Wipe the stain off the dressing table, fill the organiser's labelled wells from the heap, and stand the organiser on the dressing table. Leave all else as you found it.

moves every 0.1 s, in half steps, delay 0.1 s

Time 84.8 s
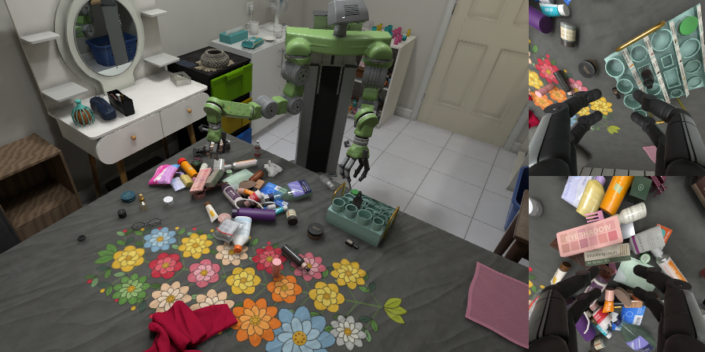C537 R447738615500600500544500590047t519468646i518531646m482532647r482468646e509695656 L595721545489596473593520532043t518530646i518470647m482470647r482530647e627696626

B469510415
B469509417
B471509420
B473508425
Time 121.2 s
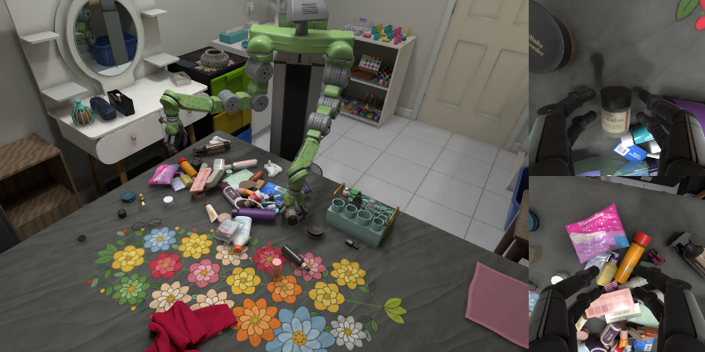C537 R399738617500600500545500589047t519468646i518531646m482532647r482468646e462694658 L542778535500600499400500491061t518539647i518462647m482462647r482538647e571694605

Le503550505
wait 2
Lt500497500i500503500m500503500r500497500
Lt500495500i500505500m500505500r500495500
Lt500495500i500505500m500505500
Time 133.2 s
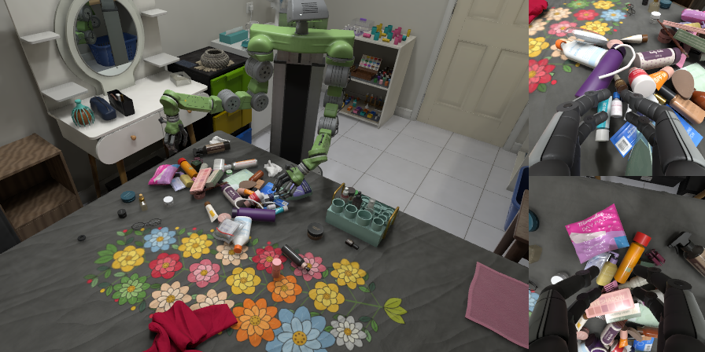C537 R399738617500600500545500589047t519468646i518531646m482532647r482468646e462693658 L525760558430567475467500594009t518510647i518485648m482479646r482521646e592722647

Li500507499
hold
hold
hold
L494510498
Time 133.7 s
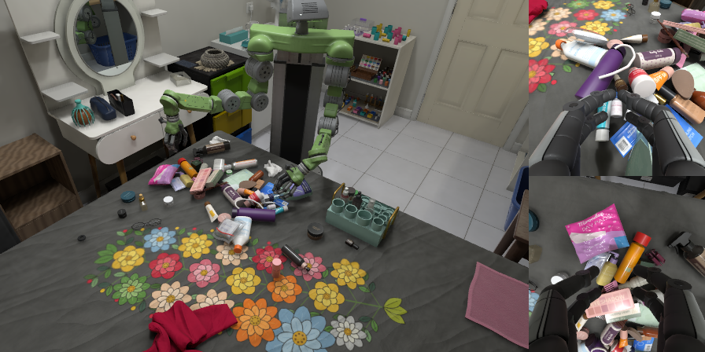C537 R399738617500600500545500589047t519468646i518531646m482532647r482468646e462693658 L525760558430567475467500594001t518508646i518491647m482479646r482521646e592722647

L485526496500498500500
L475542492
L469552490500498500500
L469554490
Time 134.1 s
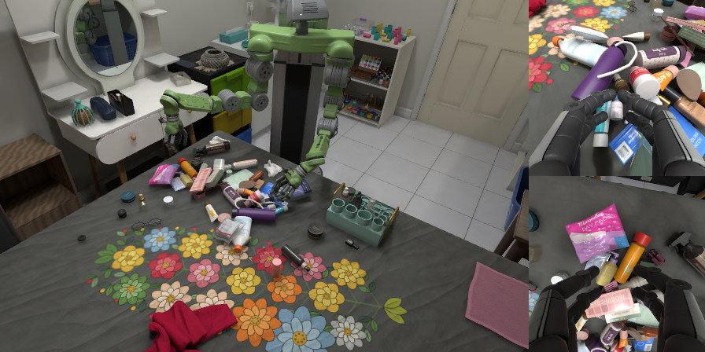C537 R399738617500600500545500589047t519468646i518531646m482532647r482468646e462693658 L522765557430567475466500594000t518508646i518491647m482479646r482521646e591723646

L472548493
L478536495
L485524496
L494512498
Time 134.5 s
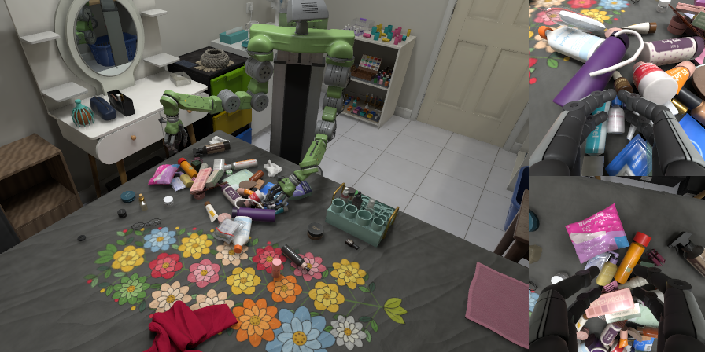C537 R399738617500600500545500589047t519468646i518531646m482532647r482468646e462693658 L516775555430567475466500594000t518508646i518492647m482479646r482521646e588724642

hold
hold
Lt500498501i500503500m500502501r500499501
Lt500496501i500504500m500504501r500496501
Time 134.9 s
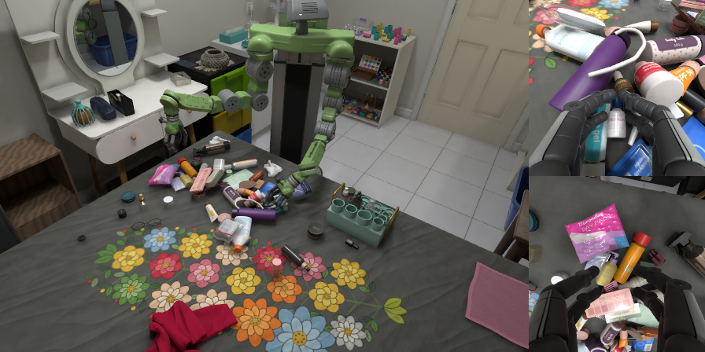C537 R399738617500600500545500589047t519468646i518531646m482532647r482468646e462693658 L515776554430567474466500594000t518508646i518492647m482479646r482521646e587724642

L500502503t500497500i500504500m500505500
Lm500506499r500495500
L502500501t500497499i500505498m500503499r500497499
L506492502t500494498i500508497m500507498r500494498
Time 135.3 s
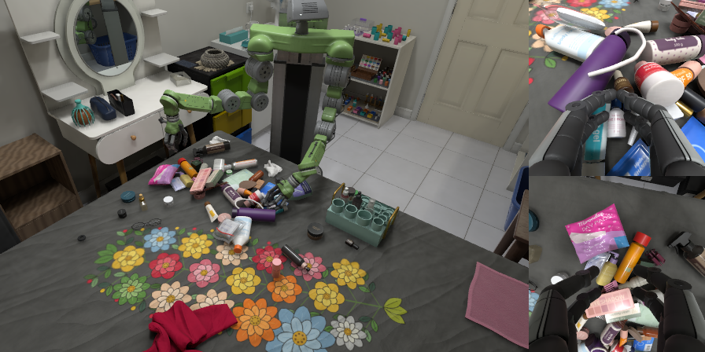C537 R399738617500600500545500589047t519468646i518531646m482532647r482468646e462693658 L515776554430567474466500594000t518506647i518493648m482482647r482518647e587725642

L515478504
L528450510i500507497m500506498
L540428515
L540434515
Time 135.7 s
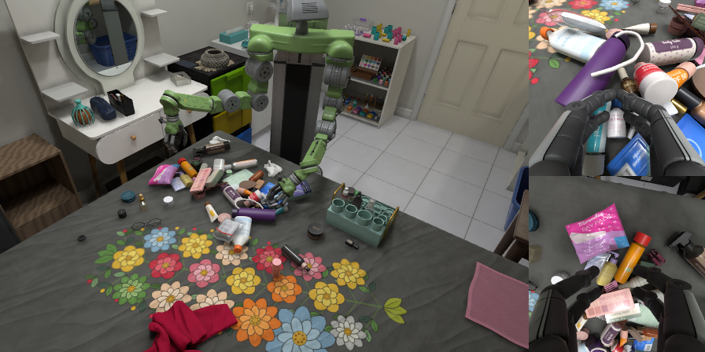C537 R399738617500600500545500589047t519468646i518531646m482532647r482468646e462693658 L518772555430567474466500594000t518505647i518493648m482482647r482518647e589724644

L529450512t500496498
L516472506
L506490502i500506497
hold
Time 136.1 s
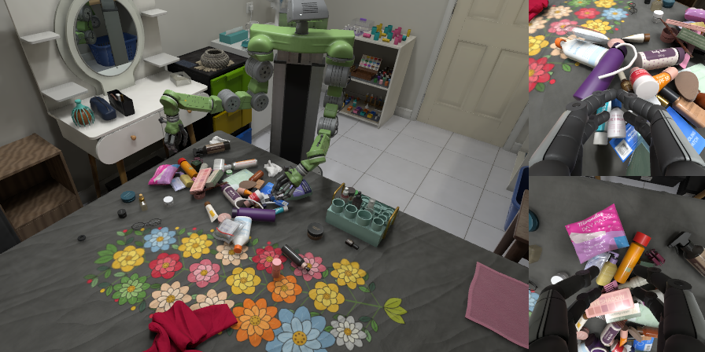C537 R399738617500600500545500589047t519468646i518531646m482532647r482468646e462693658 L524761558430567474465500594000t518505647i518493648m482482647r482518647e591722647

hold
L517494498t500497498
L532490496500498500500i500506497
L546486492
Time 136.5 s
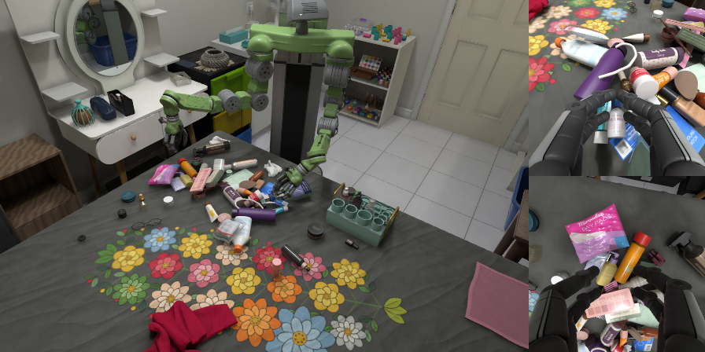C537 R399738617500600500545500589047t519468646i518531646m482532647r482468646e462693658 L525761557430567475466500594000t518505647i518493647m482482647r482518647e592722647

L554486488500498500500i500505497
L560486485500496500500t500497498
L558486483500496500500
L556488479500494500500i500505498
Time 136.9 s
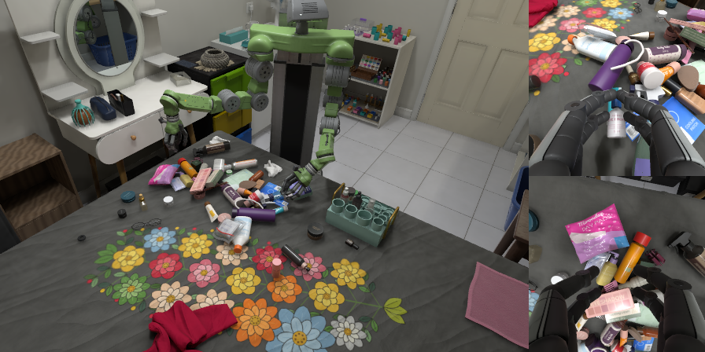C537 R399738617500600500545500589047t519468646i518531646m482532647r482468646e462693658 L536759555431567473464500593000t518505647i518493647m482482647r482518647e594721647

L553494471500490500500
L545506452500480500500
L534522434500472500500
L506538427498468499500i500504498
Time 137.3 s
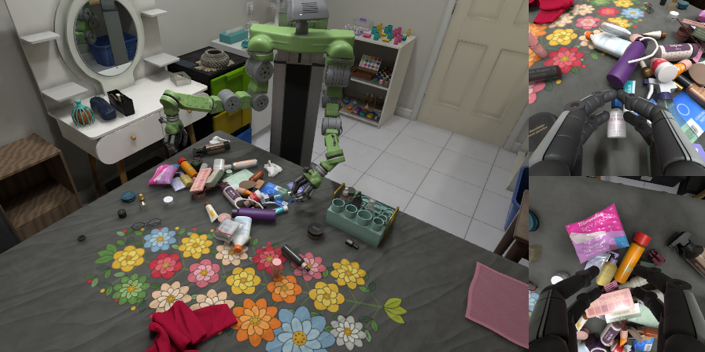C537 R399738617500600500545500589047t519468646i518531646m482532647r482468646e462693658 L546758548433567468456500590000t518505646i518493647m482482647r482518647e596720645

L484550432498468499500
L481560458498478499500t500498498
L491564482497488500500
L498554499t500498499
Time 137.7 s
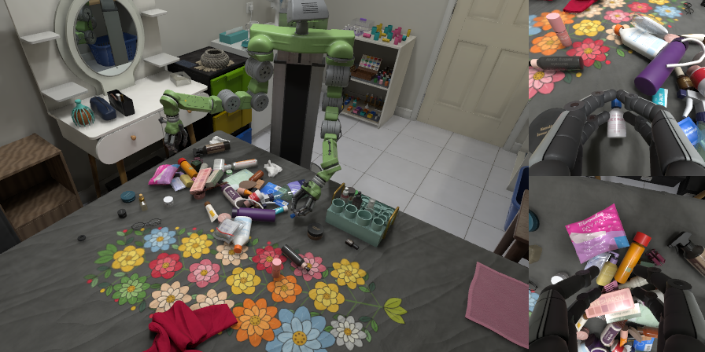C537 R399738617500600500545500589047t519468646i518531646m482532647r482468646e462693658 L545769534441567455439500579000t518506646i518493646m482482647r482518647e594723638

L500536503
L500516503500500500500
hold
hold
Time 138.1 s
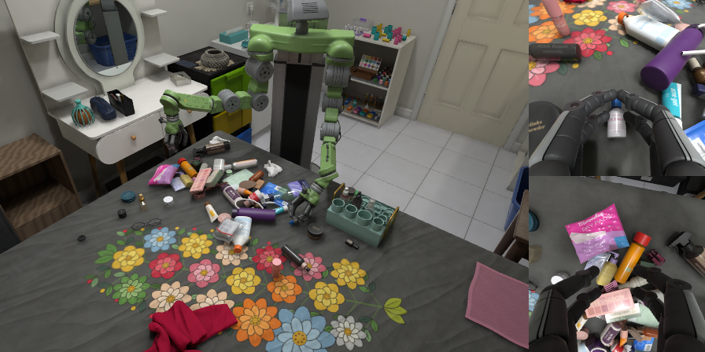C537 R399738617500600500545500589047t519468646i518531646m482532647r482468646e462693658 L545776534441567454438500579000t518506646i518493646m482482647r482518647e594724638

L502498501r500495498
Lt500504500i500497500m500502499r500498499
Lt500516501i500485501m500495500r500505500
Lt500523501i500478501m500491500r500509500
Lm500491500r500509500
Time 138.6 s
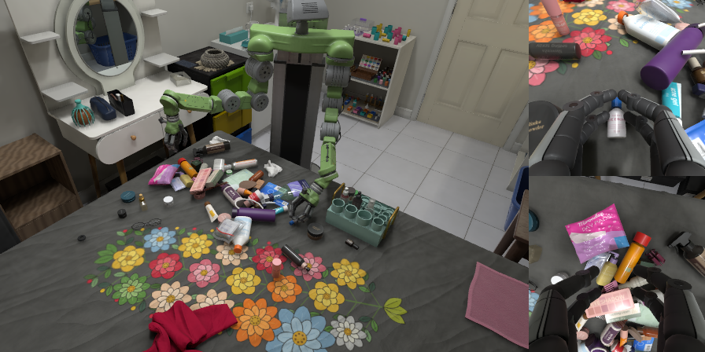C537 R399738617500600500545500589047t519468646i518531646m482532647r482468646e462693658 L545776534441567454438500579005t518511646i518490646m482481647r482519647e594724638

Li500489500r500506500
Lt500502500
Li500499500m500499500
L502496501i500501500
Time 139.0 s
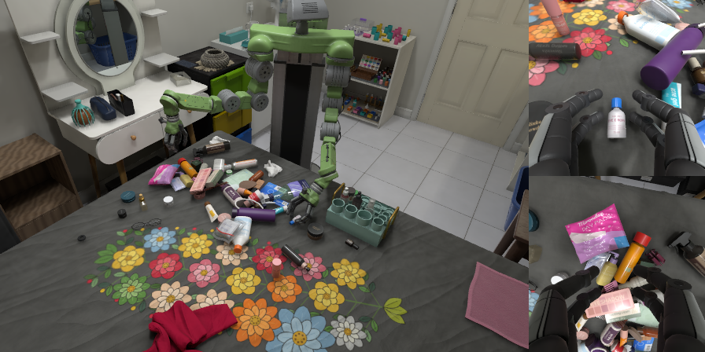C537 R399738617500600500545500589047t519468646i518531646m482532647r482468646e462693658 L545776534441567454438500579042t518529647i518471647m482473647r482527647e594724638

L508488506t500499500
L514476512
L520454517
L522436518t500499500i500501500
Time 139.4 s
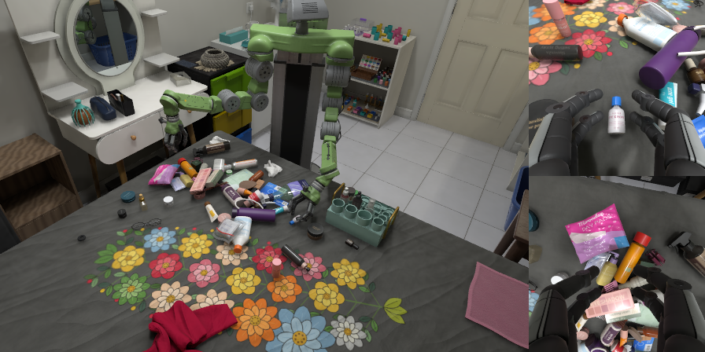C537 R399738617500600500545500589047t519468646i518531646m482532647r482468646e462693658 L547773535442567454438500579040t518528647i518472647m482473647r482527647e594724640

L518438515
L512454510
L508476506
L503492503
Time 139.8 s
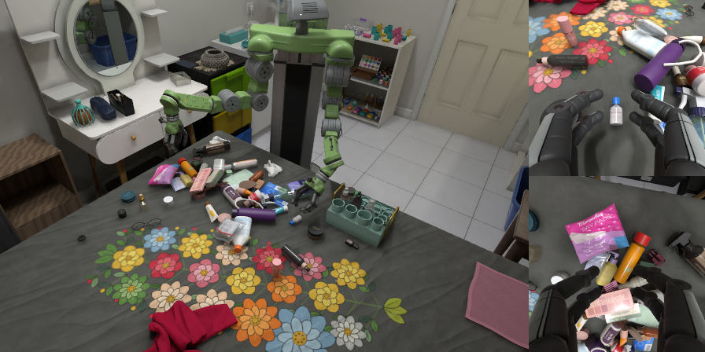C537 R399738617500600500545500589047t519468646i518531646m482532647r482468646e462693658 L550762538442567454438500578038t518527647i518473647m482473647r482527647e595722643

hold
hold
hold
L502498501
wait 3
L502484501504500498500t500497499i500503499m500503499r500497499
L500468503511502493500t500494498i500508498m500508498r500492498
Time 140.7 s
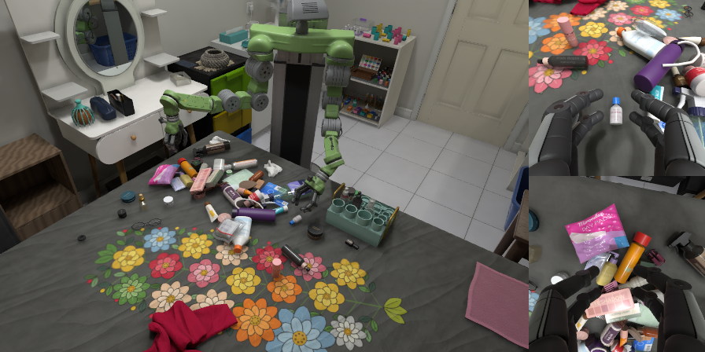C537 R399738617500600500545500589047t519468646i518531646m482532647r482468646e462693658 L550761538441567454438500579038t518527647i518473647m482473647r482527647e595721644

L499448504522506487500t500498500i500502500m500502500r500498500
L498440506531510479500t500496499i500506499m500505499r500495499
L498440506537508471500t500501501i500498501m500498501r500502501
L496454507539506465500
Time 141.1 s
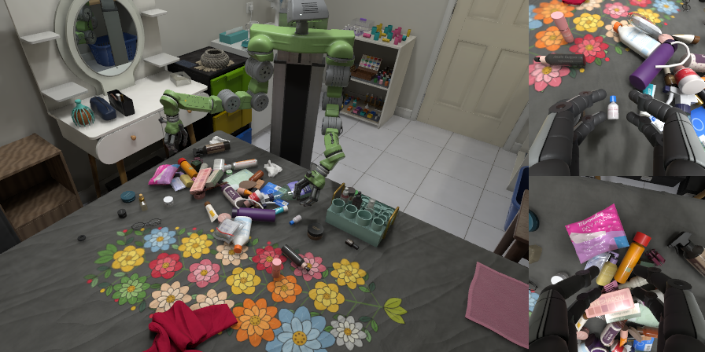C537 R399738617500600500545500589047t519468646i518531646m482532647r482468646e462693658 L550753539446577466441495580030t518523646i518477646m482477646r482523646e594714636

L496470507535502461500m500498501r500502501
L496482507529500462500
L499492507521500468500
L501498506514500477500
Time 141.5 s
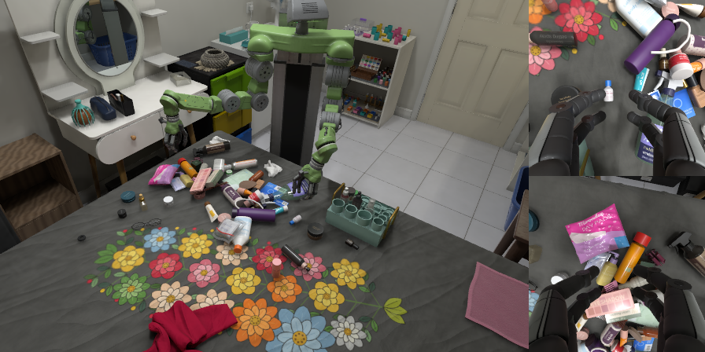C537 R399738617500600500545500589047t519468646i518531646m482532647r482468646e462694658 L550747541469594488440490580032t518524647i518476647m482476647r482524647e587700623

L499502504507500488500
hold
hold
hold
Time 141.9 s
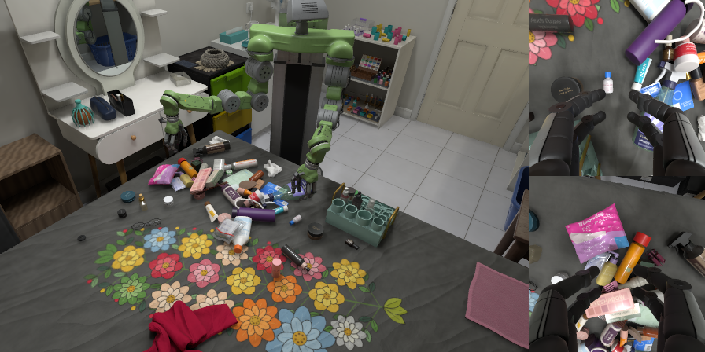C537 R399738617500600500545500589047t519468646i518531646m482532647r482468646e462693658 L550747542479598494439492579032t518524647i518476647m482476647r482524647e584696619

B504498500
B515492500
B528485500
B535480499
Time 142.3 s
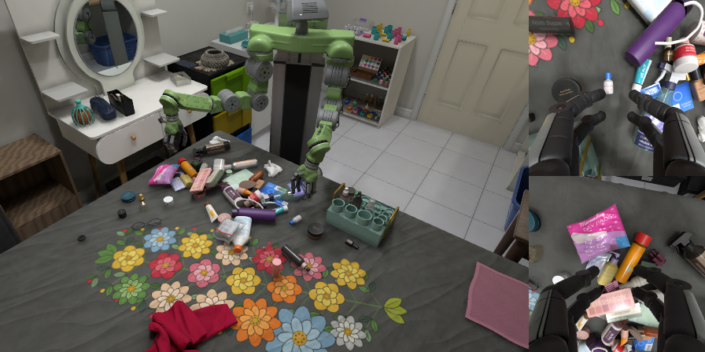C537 R398737616500600499545501589047t519468646i518531646m482532647r482468646e461694656 L549746540479597494439492579032t518524647i518476647m482476647r482524647e583696617

B533481499
B523487499
hold
hold
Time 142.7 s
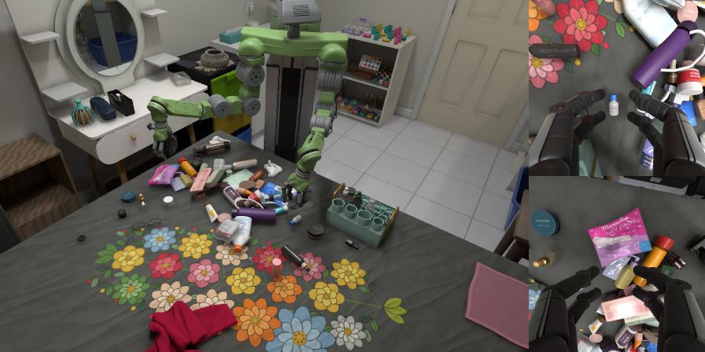C537 R387739602501600500545499589047t519468646i518531646m482532647r482468646e452693644 L538748526479598495439491579032t518524647i518476647m482476647r482524647e573696605

hold
hold
hold
hold
